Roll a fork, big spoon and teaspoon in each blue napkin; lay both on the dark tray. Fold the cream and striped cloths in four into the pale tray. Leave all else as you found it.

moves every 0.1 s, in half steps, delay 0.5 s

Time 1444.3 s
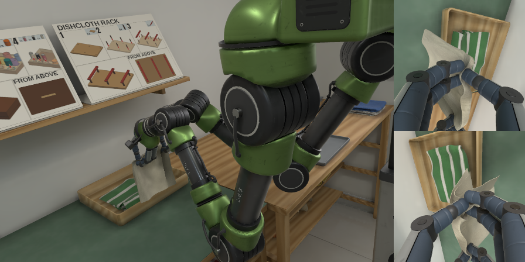C521 R454600494463586534564551442000t500504643i512515644m488513647e553615453 L438602472461586532433450555000t500511642i512498644m488499645e505624394

R464506550512498514500 L464508550512502514500
R464506550510498513500 L464508550511502512500
R464506550509500511500 L464508550510500510500
R464506550508500510500 L463508548508500510500
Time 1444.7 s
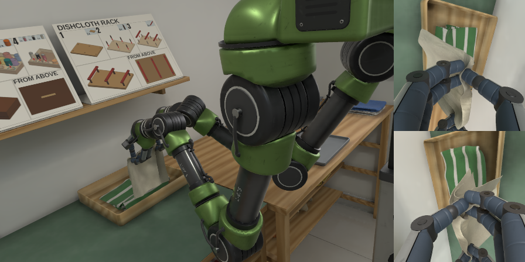C521 R448601502457581540560559446000t500504643i512515644m488513647e553615455 L432603480455581538438441552000t500511642i512498644m488499645e504624395

R464506550508500510500 L463508548508500510500
R463506548508498510500 L461508549508502510500
R463508548508500510500 L461508549508502510500
R461508549508500510500 L461508549507500508500
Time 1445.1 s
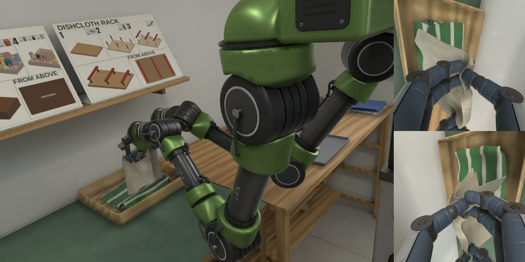C521 R442602510451575544556566450000t500504643i512515644m488513647e552614457 L426605488450575544443434549000t500511642i512498644m488499645e503623396

R460508547508500507500 L462508547507500508500
R462510547508498507500 L462510547508500507500
R462508547507498508500 L459510546509502509500
R461510545507498508500 L458512544
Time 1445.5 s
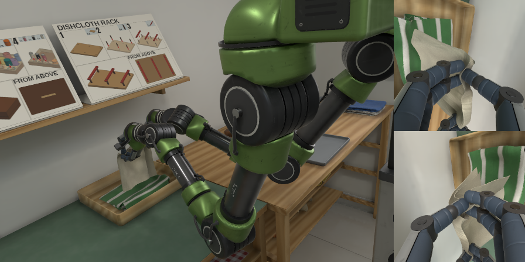C521 R435604519447571547552571453000t500504643i512515644m488513647e550612460 L419606497447570547447429546000t500511642i512498644m488499645e501621400

R458510544 L458510544506500506500
R458512544 L458512544
R458514544502500503500 L458512544502500503500
R457514542 L457516542
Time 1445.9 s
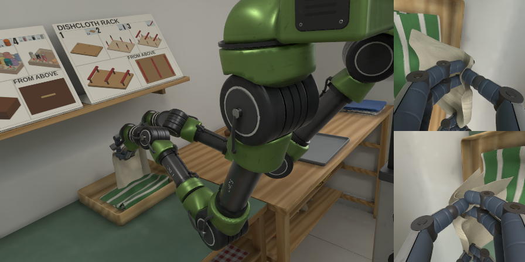C521 R429605527444566550549575456000t500504643i512515644m488513647e546609463 L412608505444566550450425544000t500511642i512498644m488499645e497619404

R458516540 L458516540
R460514539501500502500 L460516539501500502500
R463514537 L462514535
R469512531 L468512529
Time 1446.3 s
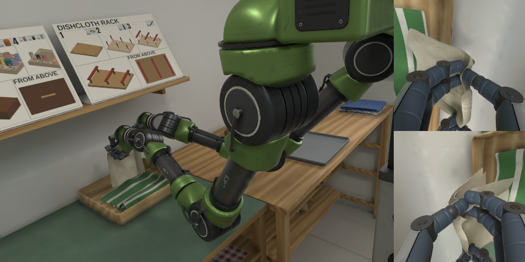C521 R421607534442563551547577458000t500504643i512515644m488513647e541604467 L405610512442563552452422541000t500511642i512498644m488499645e493615408

R476510523501500502500 L475510521
L484504513
L494502506
R502496499
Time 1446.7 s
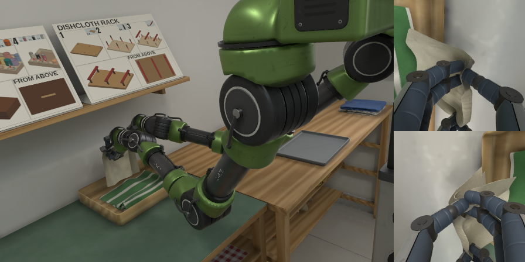C521 R414610541441562552546578458000t500504643i512515644m488513647e535596471 L398613519442562552453422541000t500511642i512498644m488499645e489610414

hold
hold
hold
hold
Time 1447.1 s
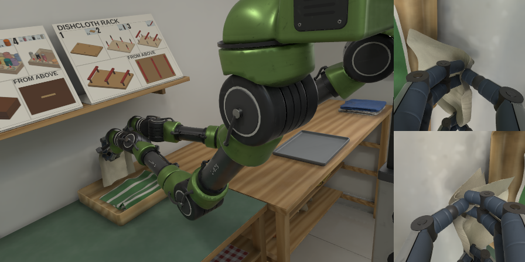C521 R409612545441562552546579459000t500504643i512515644m488513647e530588475 L393615523441562552454421541000t500511642i512498644m488499645e485606418

hold
hold
hold
hold
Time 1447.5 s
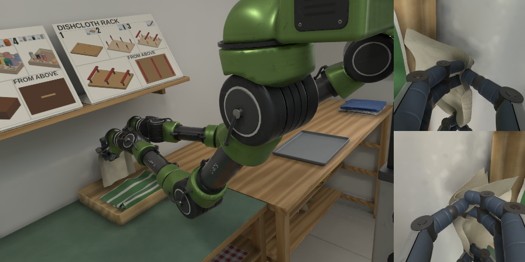C521 R409612545441561552546579459000t500504643i512515644m488513647e530587475 L392615524441562552454421541000t500511642i512498644m488499645e485606418

hold
hold
hold
hold
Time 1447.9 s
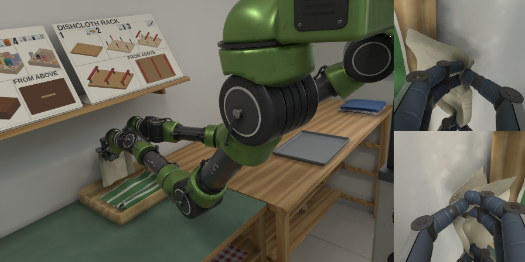C521 R409612545441561552546579459000t500504643i512515644m488513647e530587475 L392615524441562552454421541000t500511642i512498644m488499645e485606418

hold
hold
R507500496 L504500495
R510506494 L505506493
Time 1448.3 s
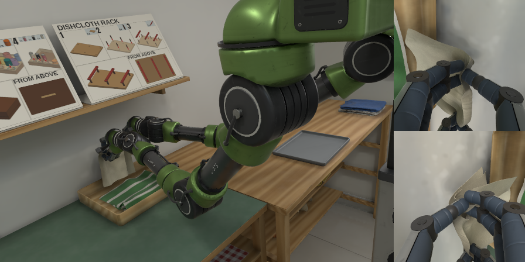C521 R409612545441561552546579459000t500504643i512515644m488513647e530587475 L392615524441562552454421541000t500511642i512498644m488499645e485606418

R515512489 L509512488501500502500
R519516485502500499500 L513516486
R521520484501500497500 L516520484500500500500
R522522483498500497500 L520522482
R524522482 L522522481496500497500
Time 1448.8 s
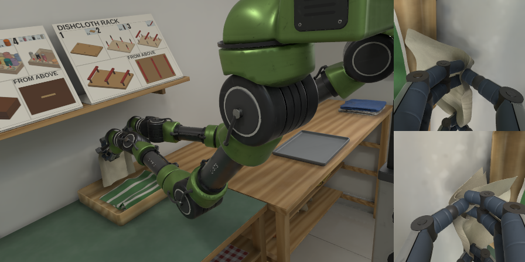C521 R409613545441561552546579459000t500504643i512515644m488513647e530587475 L392616523441562552454421541000t500511642i512498644m488499645e485606418

R526518481495500496500 L523520480495500496500
R529516477494500494500 L527516478494500494500
R529510477493500492500 L528512475493500492500
R529512474493500492500 L528510475493500492500
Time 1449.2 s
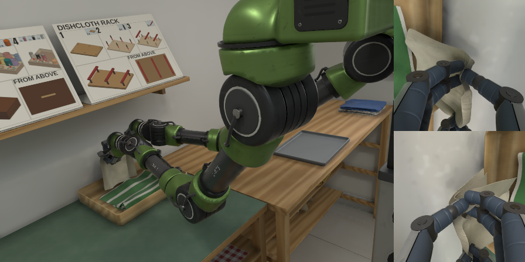C521 R411616543441562552546579459000t500504643i512515644m488513647e532591473 L394619521441562552454421541000t500511642i512498644m488499645e486608416

R529510477493500492500 L528512475493500492500
R529514477493500492500 L529512477493500492500
R527512478493500492500 L529514477493500492500
R527516478493500492500 L527514478493500492500
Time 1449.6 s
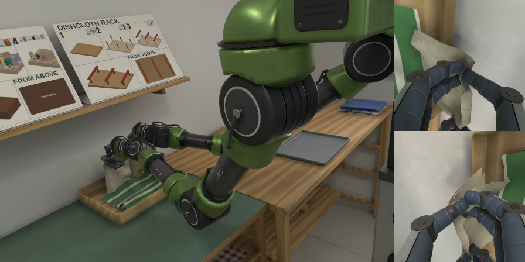C521 R414619540443565551548576457000t500504643i512515644m488513647e535595472 L398622518443564551452423542000t500511642i512498644m488499645e489611413

R526516476493500492500 L527516478492500490500
R527520478491500491500 L527518478491500491500
R525518479490500490500 L525518479491500491500
R523518480490500490500 L525518479491500491500
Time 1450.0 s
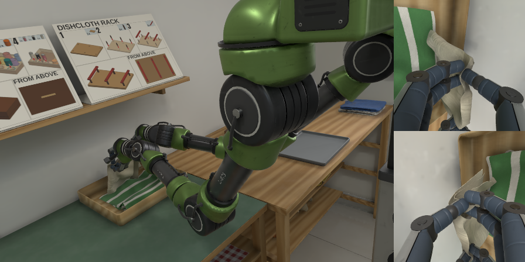C521 R419622537446569548552573454000t500504643i512515644m488513647e538600469 L402625515446569548449427545000t500511642i512498644m488499645e491613410

R523520480491500489500 L523520480490500490500
R522522478491500489500 L523520480491500489500
R523522480490500490500 L523520480491500489500
R523522480490500490500 L523520480491500489500
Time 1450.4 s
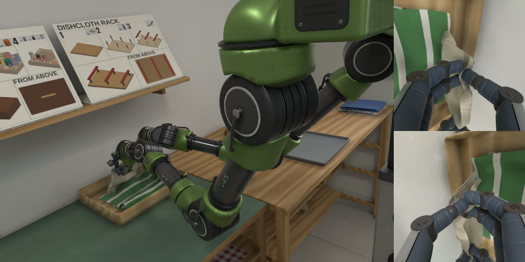C521 R423625533449573545555568451000t500504643i512515644m488513647e541603468 L406627511449573545445432548000t500511642i512498644m488499645e493615408

R524522482490500490500 L523520480490500490500
R524524482489500488500 L523520480489500488500
R522522481489500488500 L523522480489500488500
R522522481489500488500 L523522480488500486500
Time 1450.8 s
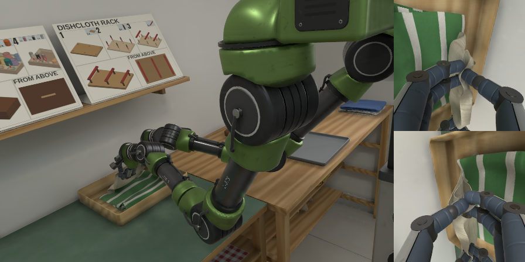C521 R426628530454578542559562448000t500504643i512515644m488513647e543605467 L410631508453578541441437552000t500511642i512498644m488499645e495617407

R522522481488500486500 L523522480488500486500
R522522481488500486500 L522520481488500486500
R522522483488500486500 L522520481488500486500
R522520483488500486500 L522518481488500486500
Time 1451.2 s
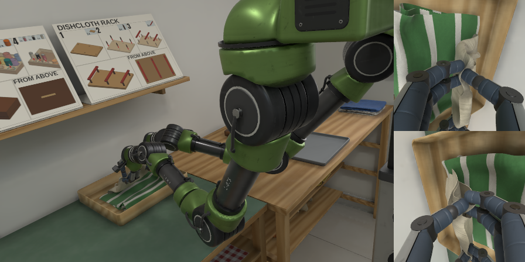C521 R430633527459583537562555445000t500504643i512515644m488513647e544606466 L413635505458583537438444555000t500511642i512498644m488499645e496618405

R521520484488500486500 L520516482488500486500
R517516486489500488500 L517514486489500488500
R514512488491500489500 L514510488491500491500
R510506492494500494500 L510506492494500494500
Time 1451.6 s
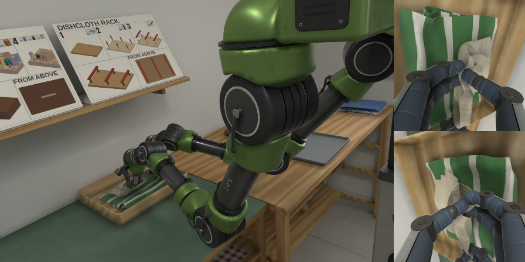C521 R433637524465588531566547441000t500504643i512515644m488513647e545607466 L417639502465588531434453558000t500511642i512498644m488499645e496618405

hold
hold
hold
hold
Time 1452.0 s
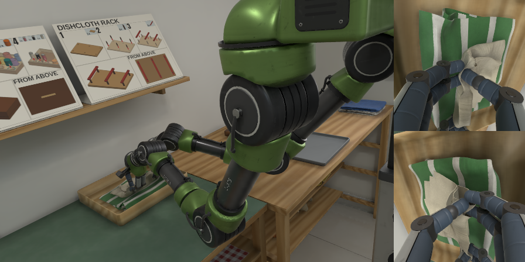C521 R436640522472592525569538439000t500504643i512515644m488513647e544607466 L420642499471592526431461561000t500511642i512498644m488499645e496618405

R502500499499500498500 L503500498497500499500
R503502498 L505502497
R505506497495498496500 L507506496495500496500
R507508496494498494500 L507508496494500494500
R507510496493500492500 L508508493493500492500
R506510494493500492500 L508508493493500492500
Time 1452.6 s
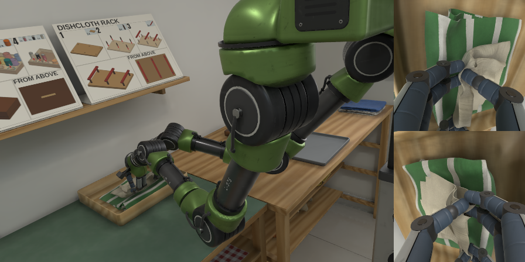C521 R437641521473593524570536438000t500504643i512515644m488513647e544607466 L421642498473593524430464562000t500511642i512498644m488499645e496618405

R506510494493500492500 L510508492493500492500
R508510493493500492500 L508508493493500492500
R508508493494500494500 L508506493493500492500
R507506496494500494500 L507506496494500494500
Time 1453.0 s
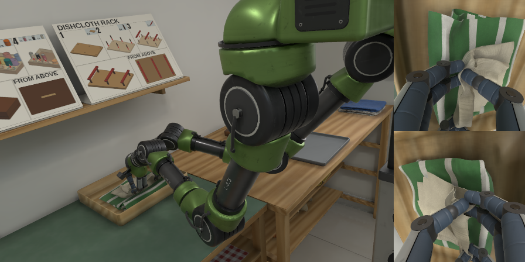C521 R437642521475594522571533438000t500504643i512515644m488513647e544606466 L421643498475594522429467562000t500511642i512498644m488499645e496617406

R505504497
hold
L502498499
hold
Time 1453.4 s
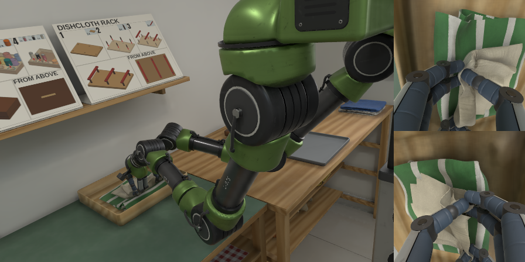C521 R438644520480596519572528437000t500504643i512515644m488513647e543605467 L422645497479596518428472564000t500511642i512498644m488499645e495617406

hold
Rt500509495m500483494 Lt500490496i500507496m500509495
Rt500499499i500500501m500490496 Lt500496499i500499499m500500498
Rt500484502i500502502m500500498 Lt500504502i500489502m500489501
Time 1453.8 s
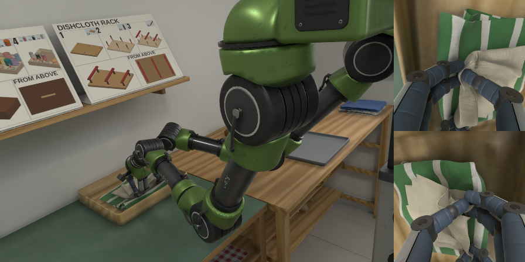C521 R439645519482597516573524436000t500504643i512515644m488513647e542604467 L423646496482597516427476564000t500511642i512498644m488499645e495616407

Rt500478503i500503503m500505499 Lt500509503i500485502m500483501
Rt500478503m500507500 Lt500510503i500486502m500484502
Rt500488501 Lt500506502i500492501m500490501
Rt500496500m500502500 Lm500496501
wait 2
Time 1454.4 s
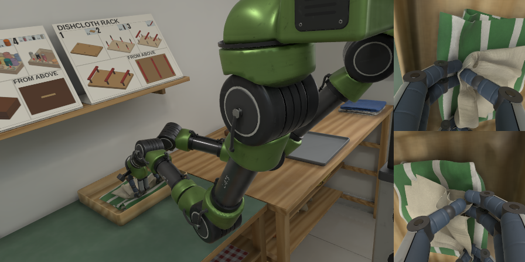C521 R439645519482597516573524436001t500496644i512516645m488512646e542604467 L423646496482597516427476564001t500511643i512493645m488494645e495616407

Lm500501500
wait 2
R503498498 L503498498
R509496495 L508494493
R515492494499500503500 L510490490
R519486494 L511482487
R521478497500500504500 L508474486501500502500
R522472499502500503500 L504468486502500503500
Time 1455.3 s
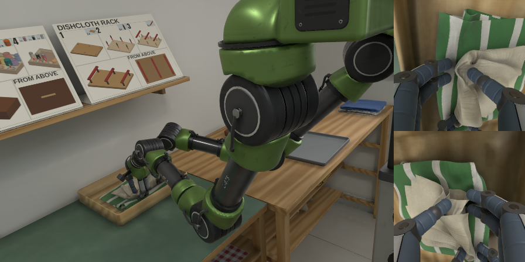C521 R439645519482597516573524436020t500480645i512518647m488518646e542604467 L423646496482597516427476564020t500519646i512482647m488482647e495616407

R520466503505500504500 L501464486503500505500
R515464506506500506500 L497464486506498506500
R512466509507500508500 L493464488507498508500
R508468510507500508500 L487468493508498510500
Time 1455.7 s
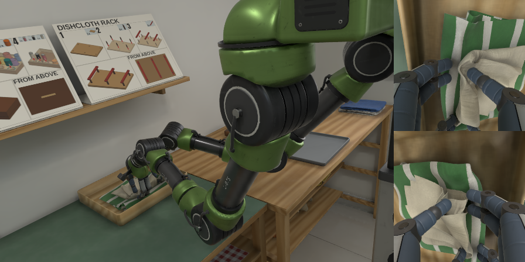C521 R441644519481597516573525436020t500480645i512518647m488518646e543606467 L424645495482597516427476564020t500519646i512482647m488482647e495617406

R502470512508500510500 L483468498508498510500
R499474514509500509500 L476472502508496510500
R494476517509500509500 L471472505508496510500
R491478517509500509500 L468476509508496510500
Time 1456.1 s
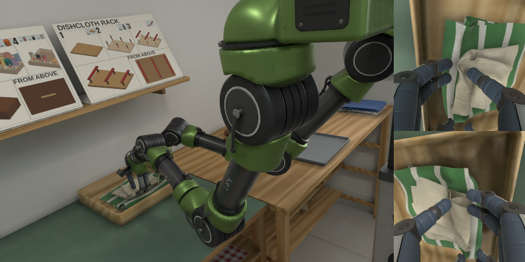C521 R443639519479596518572528437020t500480645i512518647m488518646e546608466 L424639493479596518428472563020t500519646i512482647m488482647e496618405

R489480518507500508500 L468478509507498508500
R490484515506500506500 L473484508507498508500
R491488512503500505500 L479488507
hold
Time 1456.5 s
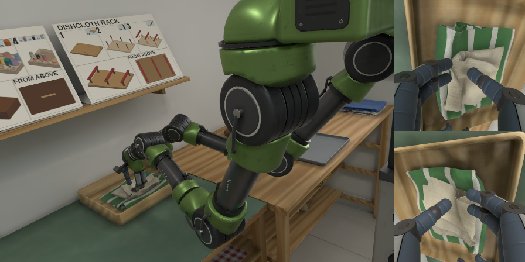C521 R443634521474594522571534438020t500480645i512518647m488518646e548609466 L421635493474594522428466561020t500519646i512482647m488482647e496618404

hold
R500496500501500502500
hold
hold
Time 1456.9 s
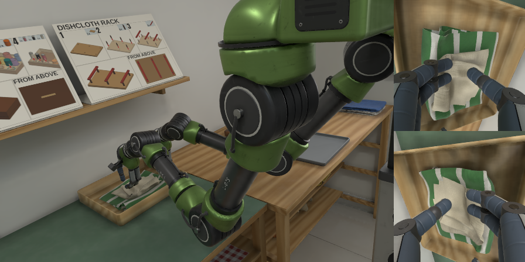C521 R441631524470592526569539439020t500480645i512518647m488518646e547609467 L415631494470592525429461559020t500519646i512482647m488482647e494617405

L492498511503500498500
L484500525505500497500
L471502542510500497500
L463506553513500495500
L458510560517500493500
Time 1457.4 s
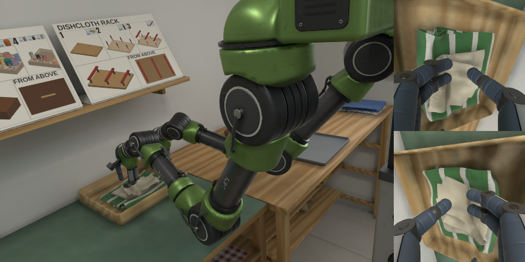C521 R440631525469591526569540439020t500480645i512518647m488518646e547608467 L414631495469592525429460558020t500519646i512482647m488482647e493617406

L459516562517500490500
L461520558517500490500
L466524553517500490500
L473530545515500494500
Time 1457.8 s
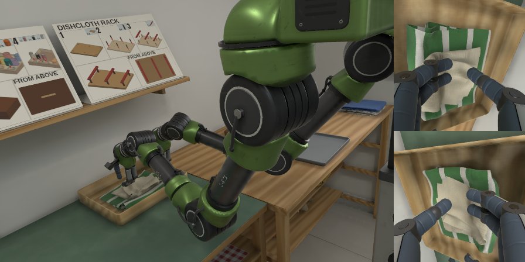C521 R440631525469591526569541440020t500480645i512518647m488518646e547608467 L411631499470591528429459557020t500519646i512482647m488482647e491615408

L480536539511500496500
L486540528
L491536521
L497526511
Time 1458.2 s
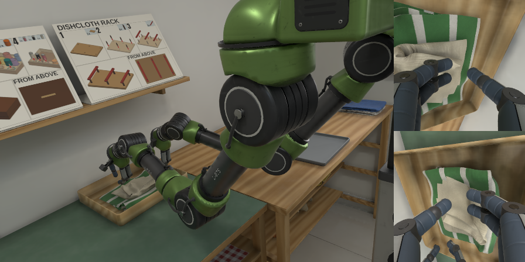C521 R440631525469591526569541440020t500480645i512518647m488518646e547608467 L404634509475590536427458553020t500519646i512482647m488482647e486609413

hold
hold
hold
hold
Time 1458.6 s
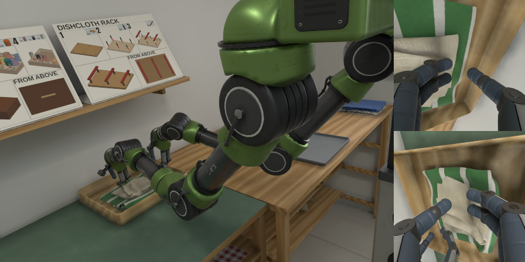C521 R440631525469591526569541440020t500480645i512518647m488518646e547608467 L400640516477588541425457551020t500519646i512482647m488482647e482605416

hold
L502500499
hold
L502502499
L502504499
